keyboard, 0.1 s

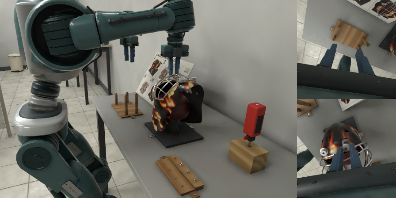R 116 234 963, 2 100 0, 97 -2 25, 16. L -98 218 1177, 1 100 0, 59 0 -81, 46. Base. Camera 489, 1 35 94, 100 -2 0

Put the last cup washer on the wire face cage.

R> f3 w1 x16
